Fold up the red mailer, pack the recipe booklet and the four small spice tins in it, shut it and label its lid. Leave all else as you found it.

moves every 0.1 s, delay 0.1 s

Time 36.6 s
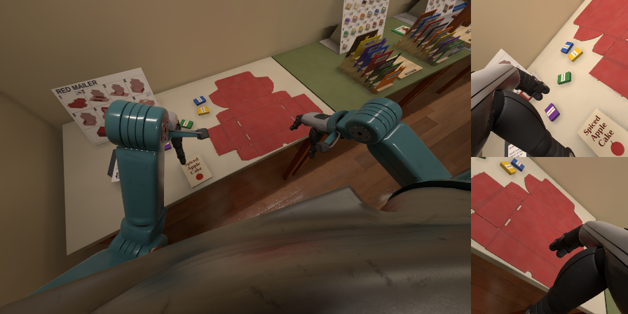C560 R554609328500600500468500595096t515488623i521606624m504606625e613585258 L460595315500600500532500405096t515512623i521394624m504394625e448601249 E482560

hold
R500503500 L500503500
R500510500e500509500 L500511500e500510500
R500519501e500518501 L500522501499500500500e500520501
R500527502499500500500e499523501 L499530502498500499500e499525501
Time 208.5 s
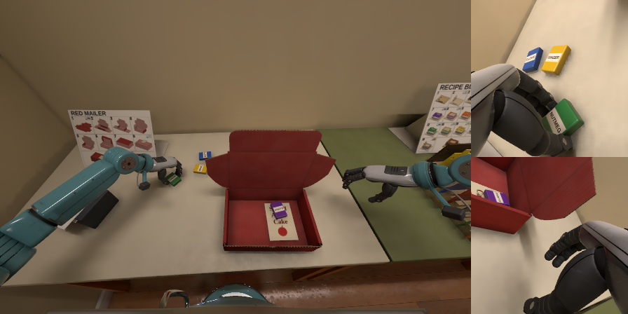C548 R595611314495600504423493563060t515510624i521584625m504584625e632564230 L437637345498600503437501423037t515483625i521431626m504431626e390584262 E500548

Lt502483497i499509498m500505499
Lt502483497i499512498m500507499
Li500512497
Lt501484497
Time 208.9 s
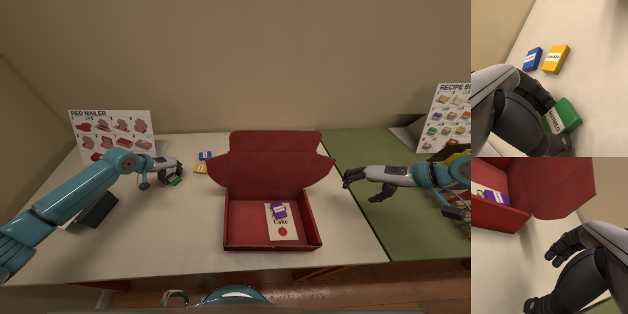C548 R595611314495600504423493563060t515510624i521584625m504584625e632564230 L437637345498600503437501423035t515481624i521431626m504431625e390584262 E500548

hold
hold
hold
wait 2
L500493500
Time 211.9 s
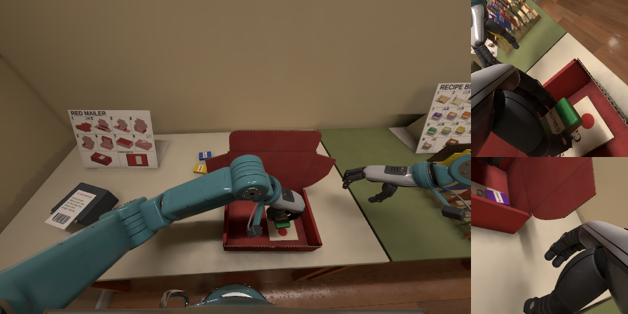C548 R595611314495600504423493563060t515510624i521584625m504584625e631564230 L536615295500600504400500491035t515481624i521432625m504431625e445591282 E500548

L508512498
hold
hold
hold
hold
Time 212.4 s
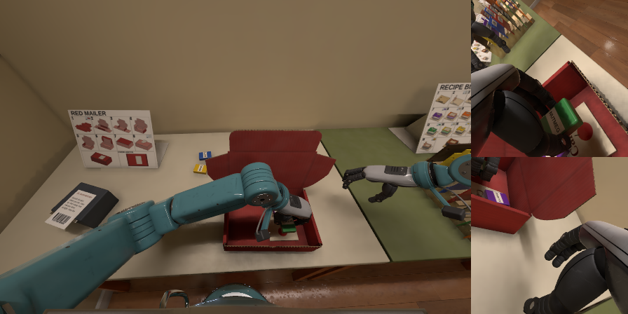C548 R595611314495600504423493563060t515510624i521584625m504584625e632564230 L538619294501600504400501492035t514481624i521432625m504431625e446592281 E500548

hold
L500514500
L500527500
L499532500
L499528500
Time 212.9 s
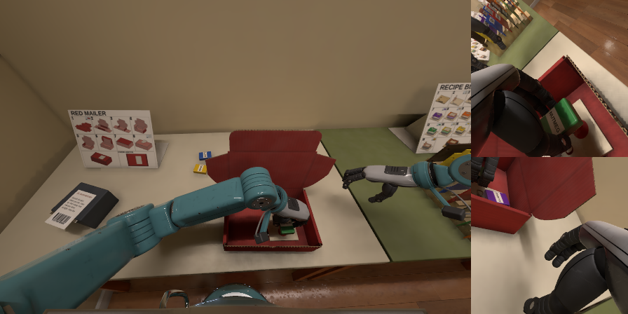C548 R595611314495600504423493563060t515510624i521584625m504584625e632564230 L538626294501600504400501492035t514481624i521432625m505431625e445595278 E500548

L500521500
L500514500
L500507500
hold
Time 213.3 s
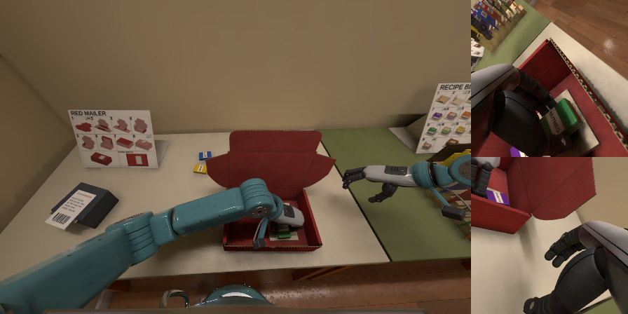C548 R595611314495600504423493563060t515510624i521584625m504584625e632564230 L538634295501600504400501492035t514481624i521432625m505431625e445596276 E500548

L500500500
Lt502483497i499510498
L500500500
Lt501491499i500505499m500503499
Lt499500500i501500500m500501500
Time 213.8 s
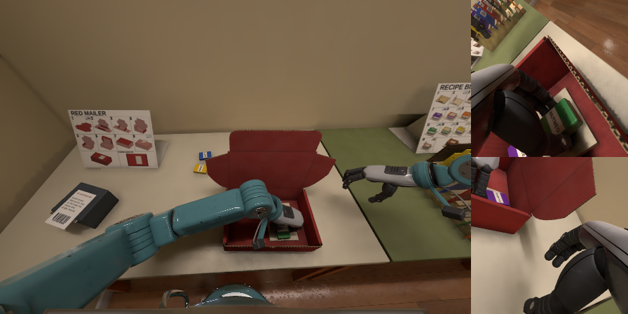C548 R595611314495600504423493563060t515510624i521584625m504584625e632564230 L538634295501600504400501492035t515481624i521432626m504431625e445596276 E500548

Lt500501500i500499500m500499500
Lt500501500i500499500m500498500
Lt500501500i500498500m500497500
Lt500502500i500497500m500497500
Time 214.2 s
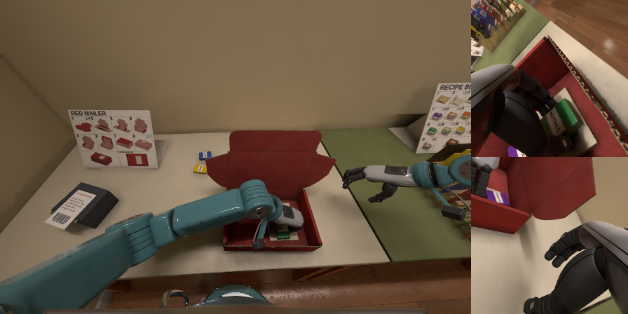C548 R595611314495600504423493563060t515510624i521584625m504584625e632564230 L538634295501600504400501492040t514484625i522430626m504429626e445596276 E500548

Lt500507500i500490500m500490500
Lt501511500i500485500m500486500
Lt501515500i500482500m500483500
Lt501512499i500486499m500486499
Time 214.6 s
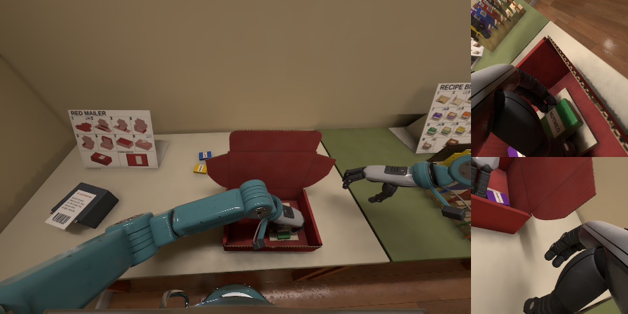C548 R595611314495600504423493563060t515510624i521584625m504584625e632564230 L538634295501600504400501492065t515495625i522414626m504415626e445596276 E500548

Lt500506499
Lt500502500
hold
hold
hold
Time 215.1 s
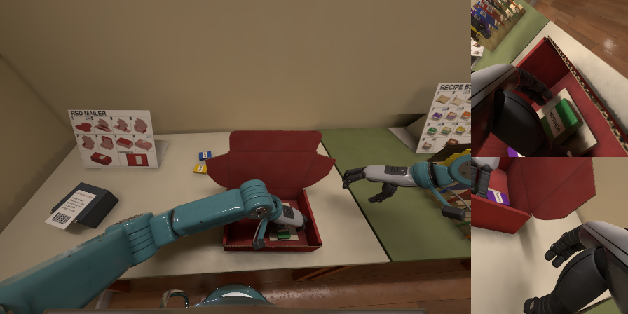C548 R595611314495600504423493563060t515510624i521584625m504584625e632564230 L538634295501600504400501492080t515501625i522406625m504406625e445596276 E500548

hold
L500494500
L500482500
L500467500
L500456500
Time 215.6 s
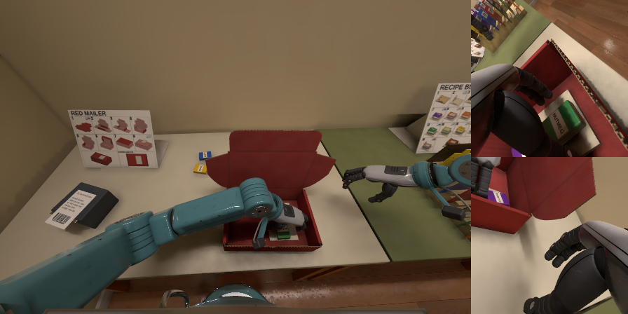C548 R595611314495600504423493563060t515510624i521584625m504584625e632564230 L538629294501600504400501492080t515501625i522406625m504406625e445595278 E500548

L491454503499500500500
L476461508499501500500
L462470513498501499500
L454478515498501499500
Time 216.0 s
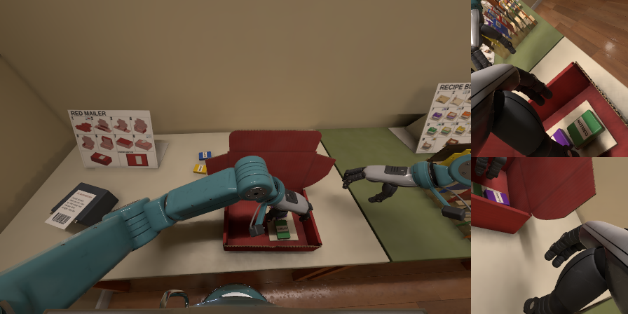C548 R595611314495600504423493563060t515510624i521584625m504584625e631564230 L531611296502600503400502493080t515501625i522406625m504406625e439590284 E500548

L451482515497502499500
L450484515497502499500
L450484516498502499500
L450483516498502499500
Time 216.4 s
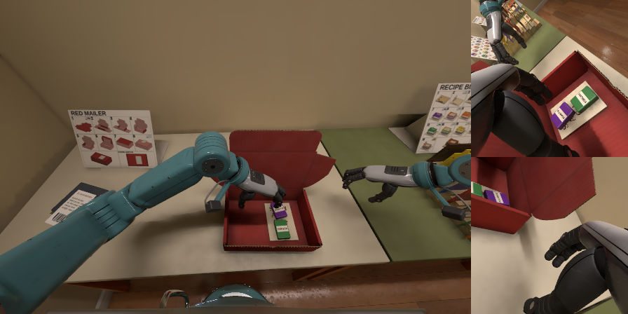C548 R595611314495600504423493563060t515510624i521584625m504584625e632564229 L511603303504600500400504495080t515501625i522406625m504406625e422586284 E500548

L449483516497502499500
L449483516497502499500
L450484516497502499500
L450484517497501499500
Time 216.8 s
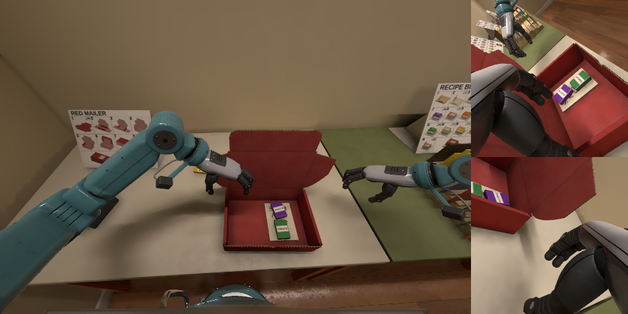C548 R595611314495600504423493563060t515510624i521584625m504584625e632564229 L490596309506600497400506498080t515501625i522406625m504406625e406581281 E500548

L450485517498501499500
L451486519498502499500
L453492523497502499500
L457500530497503499500
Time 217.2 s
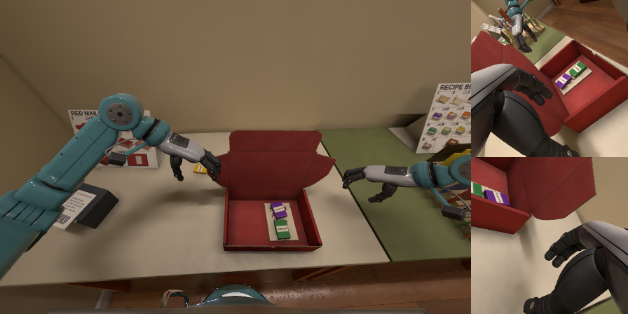C548 R595611314495600504423493563060t515510624i521584625m504584625e632564230 L469590316508599493400508500080t515501625i522406625m504406625e396575278 E500548

L467511536500504500500
L480523540503505502500
L493532540505505503500
L503537538505504503500
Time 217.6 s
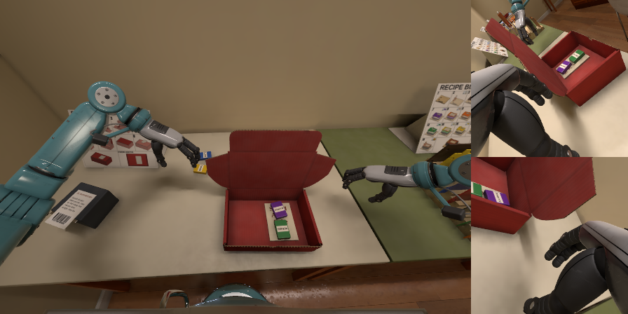C548 R595611314495600504423493563060t515510624i521584625m504584625e632564230 L457596332508599493401508506080t515501625i522406625m504406625e400573282 E500548

L509539537505504503500
L512540536505504503500
L514540536505504503500
L514540536506504503500
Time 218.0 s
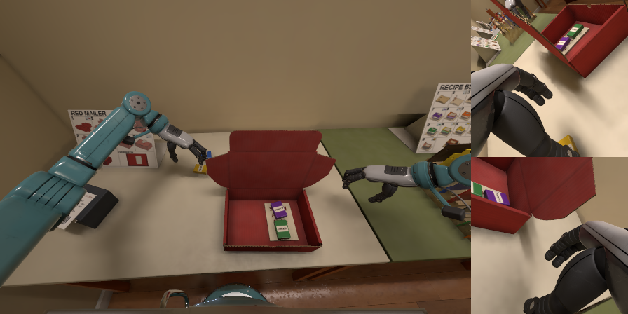C548 R595611314495600504423493563060t515510624i521584625m504584625e632564230 L460612347505600498401505513080t515501625i522406625m504406625e413573290 E500548

L511532528505503503500
L506517514
hold
hold
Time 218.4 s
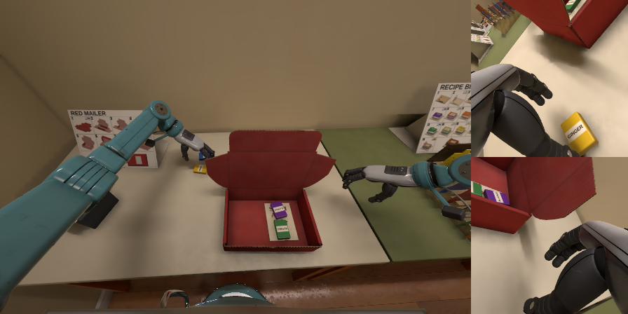C548 R595611314495600504423493563060t515510624i521584625m504584625e632564229 L463623356502600503401502516080t515501625i522406625m504406625e423571294 E500548

hold
L500514502
L499526503500499500500
L499528502
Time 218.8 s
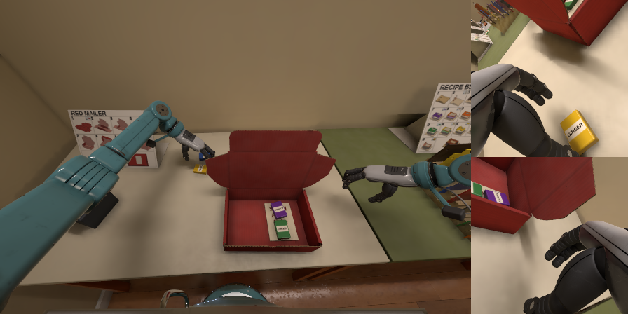C548 R595611314495600504423493563060t515510624i521584625m504584625e632564230 L463626357502600503401501516080t515501625i522406625m504406625e425571295 E500548

L499523501
L500519501
L500515500
L500508500
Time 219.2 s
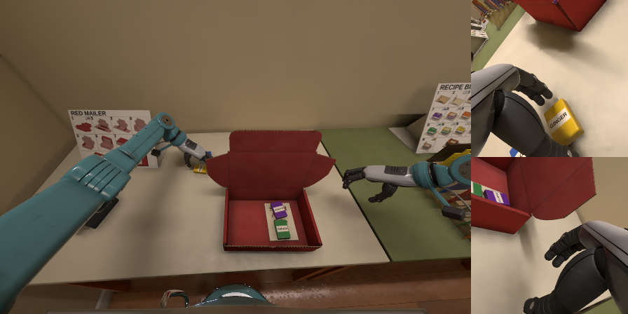C548 R595611314495600504423493563060t515510624i521584625m504584625e632564230 L463636357502600503401502515080t515501625i522406625m504406625e430571296 E500548

L500503500
hold
hold
Lt500498500i500505501m500503501
Lt500492500i500510501m500509501
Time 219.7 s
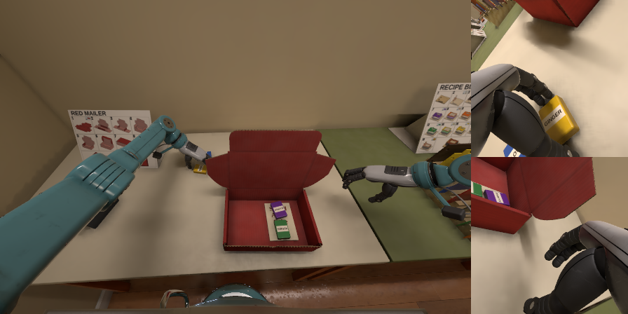C548 R595611314495600504423493563060t515510624i521584625m504584625e632564230 L463637357502600503401501515080t515501625i522406625m504406625e431571296 E500548

Lt500489500i500513500m500512500
Lt500489500i500510500m500512500
Lt500489500i500510500m500512500
Lt500489500i500511500m500512500
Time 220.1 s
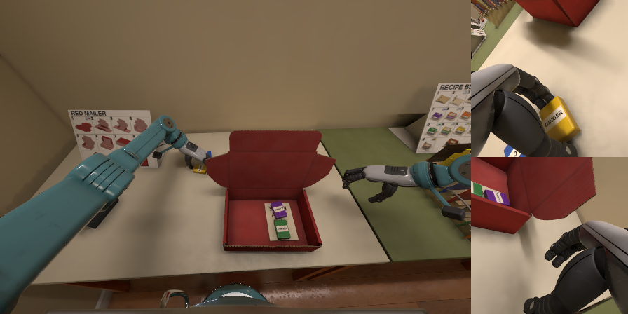C548 R595611314495600504423493563060t515510624i521584625m504584625e632564230 L463637357502600503401501515057t515492625i522420626m504420626e431571296 E500548

Lt500501500i500502500m500501500
Lt500495500i499502499m500500499
Lt501487499i499505498m500502498
Lt501482498i499509498m500505498
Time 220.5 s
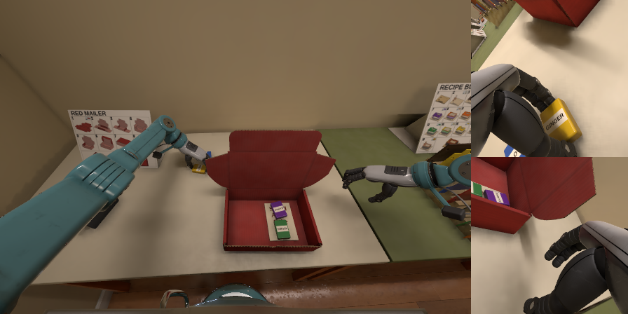C548 R595611314495600504423493563060t515510624i521584625m504584625e632564230 L462637357502600503401501515053t515491625i521424625m504423625e431571296 E500548

hold
Lt501482498i500511499m500506499
L500498500t501483498
L500487500
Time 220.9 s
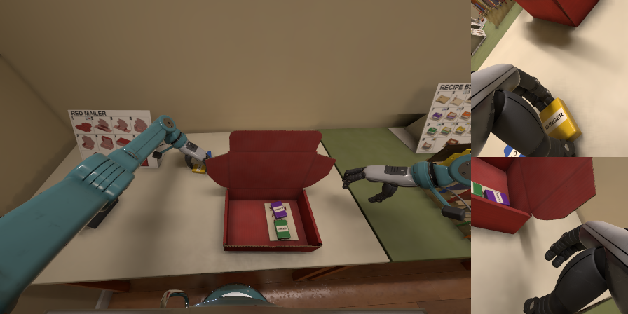C548 R595611314495600504423493563060t515510624i521584625m504584625e632564230 L463637357501600503401501515051t515489624i521424625m504423625e431571296 E500548

L500473499500499500500
L498463493500498500500
L497459484500498500500e461507486
L495459475501496499500e456507481
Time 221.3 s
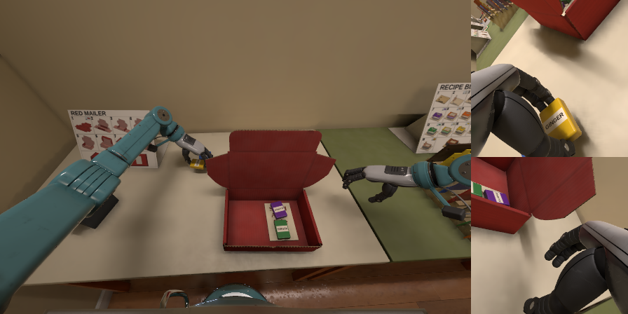C548 R595611314495600504423493563060t515510624i521584625m504584625e632564229 L462623354501600504401500513051t515489624i521424626m504423625e419573292 E500548

L494461466501495499500e457508476
L493461462501495499500e461505475
L493462461500495500500e465501478
L494462462500494500500
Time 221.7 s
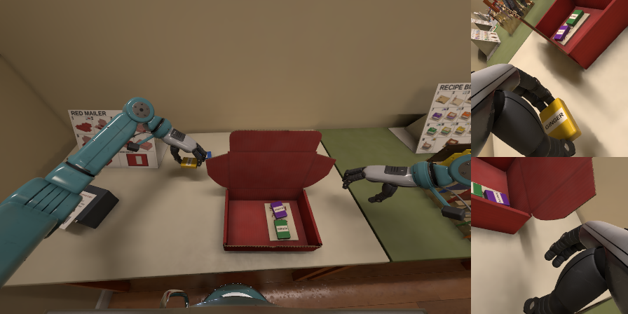C548 R595611314495600504423493563060t515510624i521584625m504584625e632564230 L459606340500600506400500506051t515489624i521424626m504423625e402575282 E500548

L495462461500494499500
L500464460501493499500
L508468459501492499500
L521477462500492499500
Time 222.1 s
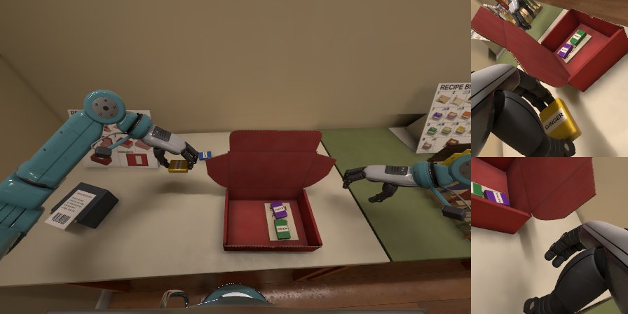C548 R595611314495600504423493563060t515510624i521584625m504584625e632564230 L459591323500600509400500495051t515489624i521424626m504423625e391573274 E500548

L534488466499493499500
L543503476498494499500
L548514485498495499500
L549521493498496500500
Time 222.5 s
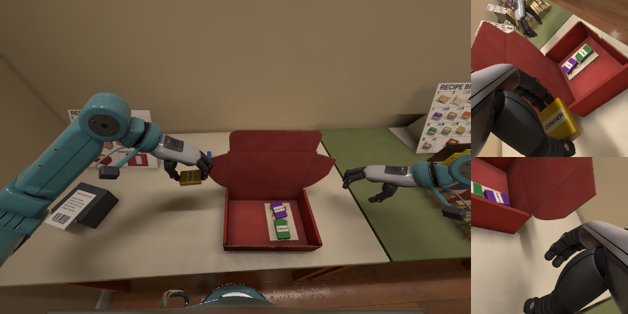C548 R595611314495600504423493563060t515510624i521584625m504584625e632563230 L476591312500600507401501486051t515489624i521424626m504423625e397577277 E500548

L548524497499496500500
L547526499499497499500
L547527499499497499500
L547528500499497499500
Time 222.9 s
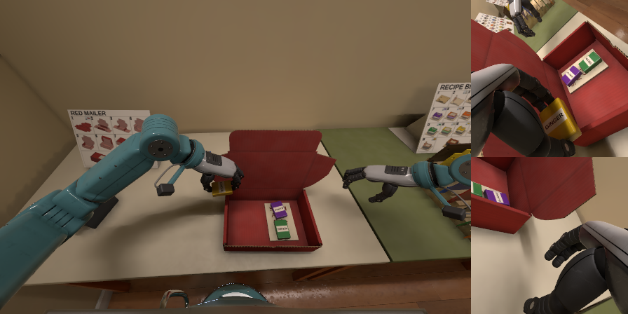C548 R595611314495600504423494563060t515510624i521584625m504584625e632563230 L496602311500600505402501481051t515489624i521424626m504423625e412584282 E500548

L546528500500497499500
L536532500500497499500
L524536500
L511528500500499500500
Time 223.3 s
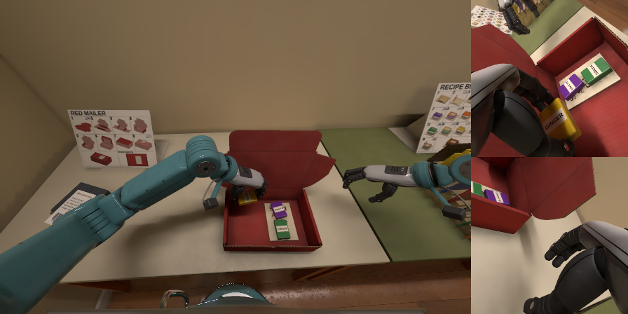C548 R595611314495600504423493563060t515510624i521584625m504584625e632563230 L511615311500600504403501477051t515489624i521424626m504423625e424590281 E500548

hold
L500502501
Lt500483498
L500500500
L500506500
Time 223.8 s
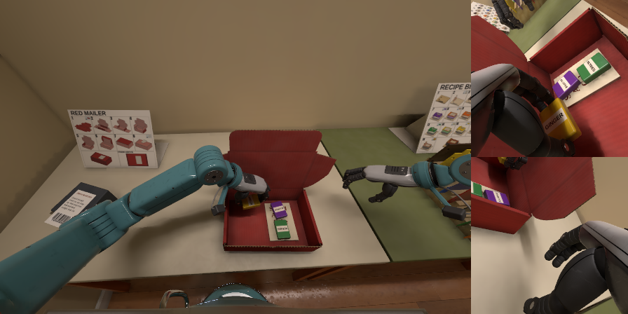C548 R595611314495600504423493563060t515510624i521584625m504584625e632563229 L512618311500600504403501476051t515489624i521424626m504423625e425591280 E500548

L500519500
L500531500
L500534500
L500531500
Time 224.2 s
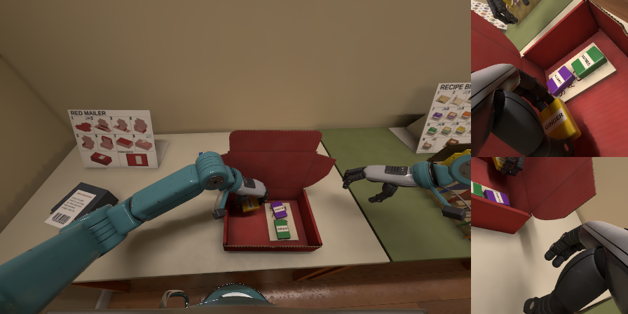C548 R595611314495600504423493563060t515510624i521584625m504584625e632563229 L513627311500600503403501476051t515489624i521424626m504423625e425595276 E500548

L500522500
L500513500
L500506500
hold
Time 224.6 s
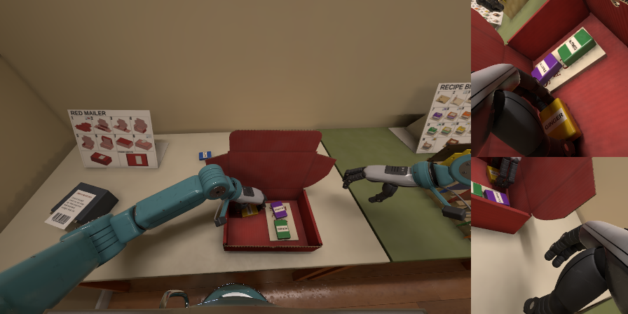C548 R595611314495600504423493563060t515510624i521584625m504584625e632563229 L512636311500600504403501476051t515489624i521424626m504423625e425596274 E500548

hold
Lt500486498i500509498m500505499
Lt500494500i500504500m500502500
Lt500501500i500499500m500499500
